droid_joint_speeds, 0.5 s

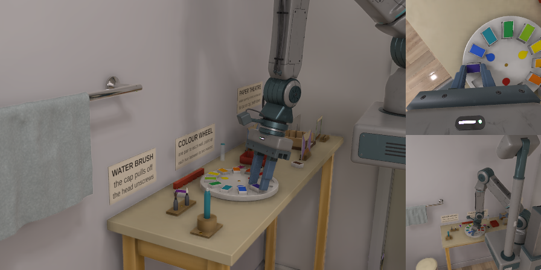R joints -39 45 -2 133 -31 -14 9, 366 258 35, 13 23 -97, 86 -51 0, 30. Torso joints 491. Base. Camera 32 1188 402, 45 -86 -25, -88 -47 1

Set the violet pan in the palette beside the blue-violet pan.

[-0.03, 0.00, -0.02, -0.01, 0.02, 0.02, 0.00, 0.59, 0.000, 0.000, 0.000, 0.000]
